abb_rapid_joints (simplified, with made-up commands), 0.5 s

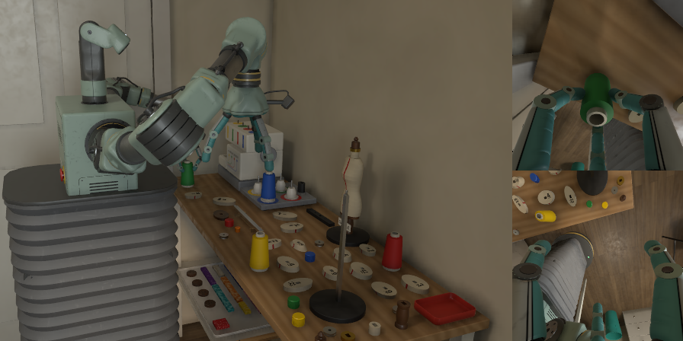R joints 170 74 -129 114 -125 160 -74, 278 -418 398, 0 0 -100, -71 -71 0, 142, tips 0 -82 147, 71 41 147, -71 41 147. L joints 108 75 -124 86 -110 87 -47, 428 552 79, 0 0 -100, 86 -50 0, 40, tips 0 27 146, 25 -15 146, -25 -14 146. Torso joints 308. Base. Camera -130 -1416 696, 38 88 -29, 92 -39 3
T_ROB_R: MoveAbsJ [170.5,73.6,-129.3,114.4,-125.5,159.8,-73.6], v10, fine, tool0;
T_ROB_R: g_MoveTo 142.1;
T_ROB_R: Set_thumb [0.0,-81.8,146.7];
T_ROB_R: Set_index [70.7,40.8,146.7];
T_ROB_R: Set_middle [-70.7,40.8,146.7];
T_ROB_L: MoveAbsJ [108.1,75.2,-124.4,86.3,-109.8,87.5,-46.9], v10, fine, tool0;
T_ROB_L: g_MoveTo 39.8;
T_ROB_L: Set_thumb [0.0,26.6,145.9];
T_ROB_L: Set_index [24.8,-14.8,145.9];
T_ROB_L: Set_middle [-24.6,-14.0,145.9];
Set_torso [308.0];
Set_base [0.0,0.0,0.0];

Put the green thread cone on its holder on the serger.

T_ROB_R: Set_index [70.7,40.8,146.8];
T_ROB_L: MoveAbsJ [116.7,74.9,-122.7,97.5,-114.5,99.1,-48.2], v150, fine, tool0;
T_ROB_L: g_MoveTo 25.0;
T_ROB_L: Set_thumb [0.0,12.8,140.5];
T_ROB_L: Set_index [6.2,-4.2,137.4];
T_ROB_L: Set_middle [-7.1,-4.6,138.4];
Set_base [0.2,0.2,0.0];
